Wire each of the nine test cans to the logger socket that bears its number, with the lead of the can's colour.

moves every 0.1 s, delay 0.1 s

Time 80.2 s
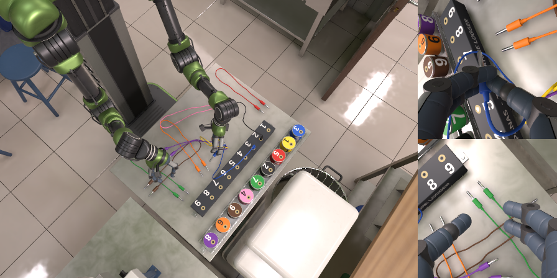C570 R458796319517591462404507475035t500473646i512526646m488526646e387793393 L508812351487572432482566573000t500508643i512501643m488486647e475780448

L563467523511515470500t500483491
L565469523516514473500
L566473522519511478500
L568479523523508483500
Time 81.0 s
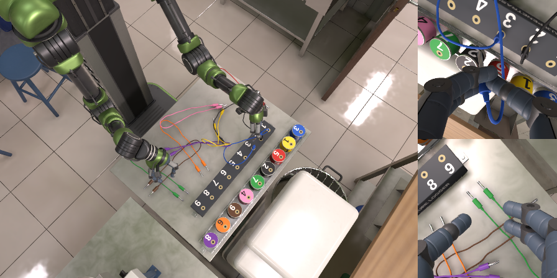C570 R458796319517591462404507475035t500473646i512526646m488526646e387793393 L554795366516590459537533587000t500507643i512502642m488486647e490766438

L571507527509512479500
L570511527507513476500
L567516526506514476500
L563521524505514477500
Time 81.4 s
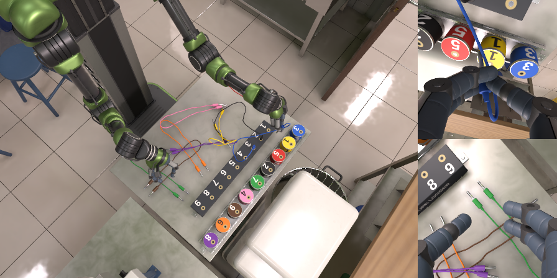C570 R458796319517591462404507475035t500473646i512526646m488526646e387793393 L582797376533590470553509584000t500507643i512502642m488486647e496764440

L554525521505512480500
L544526517503510483500
L531523512502508487500t500484492m500525487
L520517507501505491500t500481489m500522490
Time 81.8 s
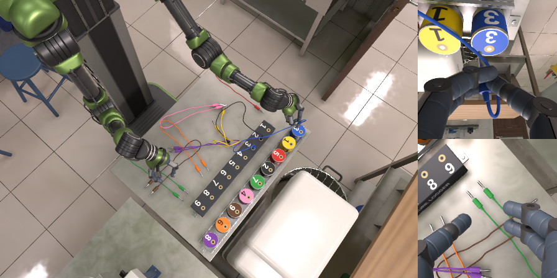C570 R458796319517591462404507475035t500473646i512526646m488526646e387793393 L600803382547583470564492577000t500507643i512502642m488486647e499765445

L511511504501503495500
L504505502t500486493i500504498m500518493
Lt500492497i500499500m500513495
Lt500494498m500512496
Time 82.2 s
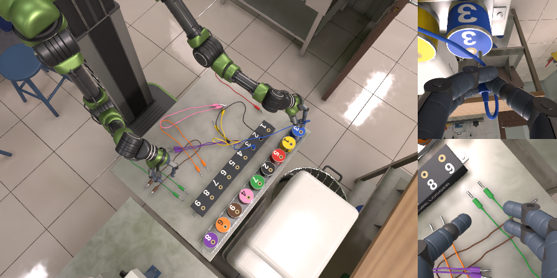C570 R458796319517591462404507475035t500473646i512526646m488526646e387793393 L608809385553578468567484572000t500507643i512502642m488486647e500765446

hold
hold
L498500497500500499500
L497501494500501499500
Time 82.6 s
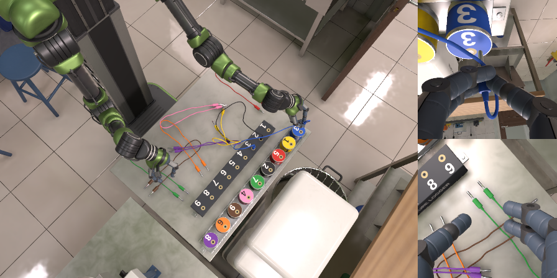C570 R458796319517591462404507475035t500473646i512526646m488526646e387793393 L608809385554578468567483572000t500507643i512500643m488485648e500765446

L495501491
L496501491500501499500
L498502493500501499500
L502504495
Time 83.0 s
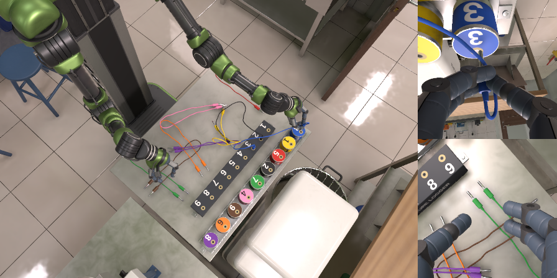C570 R458796319517591462404507475035t500473646i512526646m488526646e387793393 L607810382554578468568483572000t500507643i512500643m488485648e500765445

L503505497
L502504498
L501504500
L499505501
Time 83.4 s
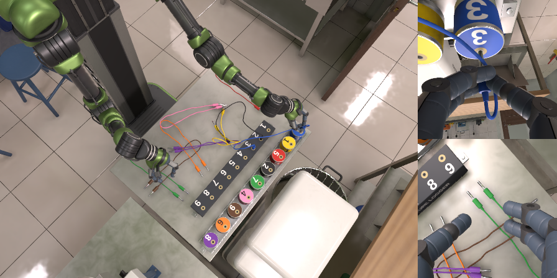C570 R458796319517591462404507475035t500473646i512526646m488526646e387793393 L608812380554577467568482571000t500507643i512500643m488485648e501763444

L499506501
L498505501
L499505501
L499504501
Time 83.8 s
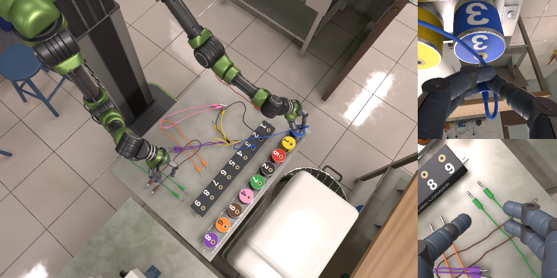C570 R458796319517591462404507475035t500473646i512526646m488526646e387793393 L608814380554577467568482571000t500507643i512500643m488485648e501762443

L499505501
L499507502t500490496i500503499m500514494
L499509502t500488494i500505498m500516493
L499510502t500486493i500506497m500518492
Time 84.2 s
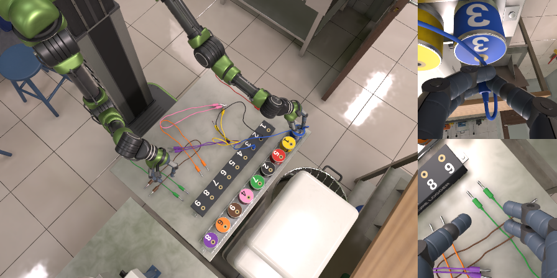C570 R458796319517591462404507475035t500473646i512526646m488526646e387793393 L608814380555577467568482571000t500507643i512500643m488485648e502762443

Lt500484491i500508496m500520491
Lt500482490i500509495m500522490
Lt500481490i500510495m500523490
hold
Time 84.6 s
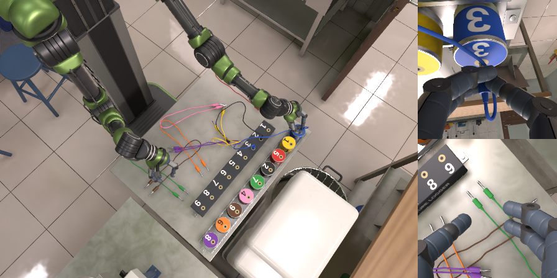C570 R458796319517591462404507475035t500473646i512526646m488526646e387793393 L608816380555577467568482571000t500506643i512501643m488486647e502761443

hold
L498502502t500484491i500506496m500521491
L499500501501501501500t500494497i500497500m500513495
L500496500503505503500t500505501i500487503m500503498
L501492499505509505500t500510503i500484504m500500499
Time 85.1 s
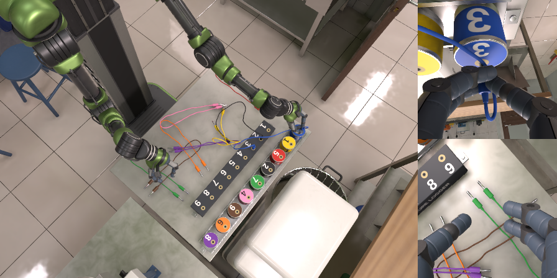C570 R458796319517591462404507475035t500473646i512526646m488526646e387793393 L608816380554577467569482571000t500507643i512500643m488485647e502762443

L502487499507513506500t500510503m500500499
L503484498507514507500t500509502
L502488499505510505500t500503501
hold
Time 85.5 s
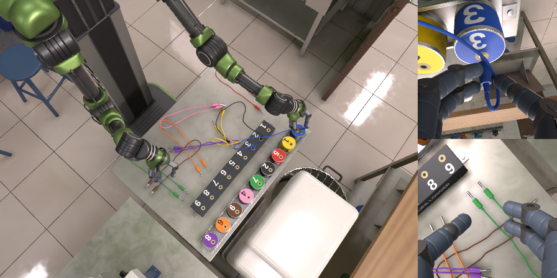C570 R458796319517591462404507475035t500473646i512526646m488526646e387793393 L609813379545583466578482561013t500517646i512486646m488485646e504760443

L499498501501502501500t500498500
hold
hold
hold
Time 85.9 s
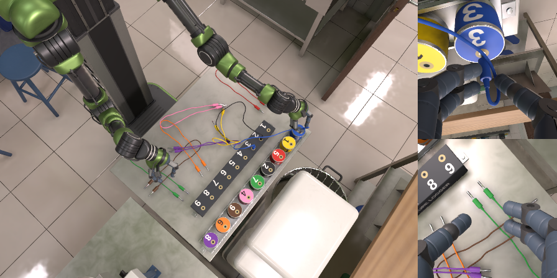C570 R458796319517591462404507475035t500473646i512526646m488526646e387793393 L609812379541585466581483556014t500516646i512485646m488485646e505759443

Lt500494500i500505500m500505500
hold
Lt500494500
Lt500494500i500505500m500505500
Lt500494500i500505500m500505500
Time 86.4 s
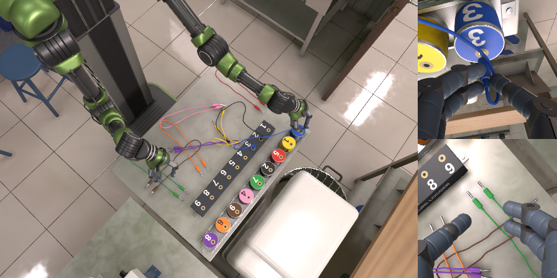C570 R458796319517591462404507475035t500473646i512526646m488526646e387793393 L609812379541585466581483556004t500511646i512490646m488490646e505759443

Lt500499499i500499500m500505500
Lt500492497i500506498m500505498
Lt500491496m500506497
Li500507498
Lt500491496m500506497
Lt500490496i500508497m500507497
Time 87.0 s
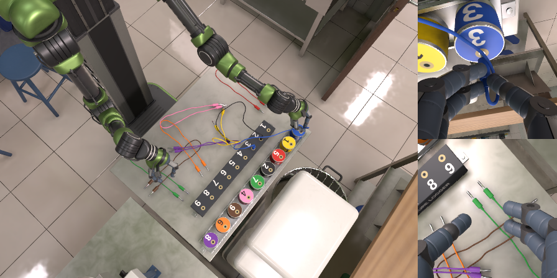C570 R458796319517591462404507475035t500473646i512526646m488526646e387793393 L609812379541585466581483556000t500508646i512491647m488492647e505759443

Li500509497m500508497
L499501501t500489495i500509496
L499504501t500488495i500510496m500509496
L499509501t500487494i500511496m500510496
L499514501
L499518501t500488494i500510496m500509496
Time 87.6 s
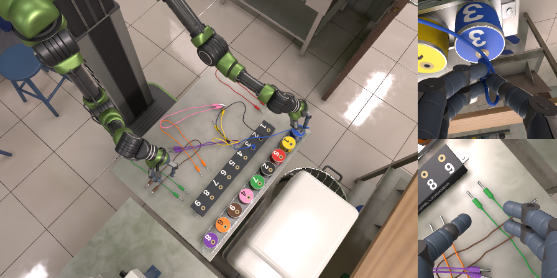C570 R458795319517591462404507475035t500473646i512526646m488526646e387793393 L609812379541584466581483556000t500507645i512492647m488492647e505758443

L499522501t500492497i500506498m500506498
L499524501t500494498i500505498m500505498
L499518501
L499514501
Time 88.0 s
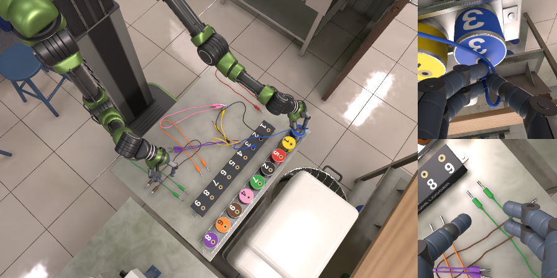C570 R457795319517591462404507475035t500473646i512526646m488526646e387793393 L609815379542584466581483556000t500507645i512491647m488492647e506757443

L499506501
L500500500
L500495500
L499493500
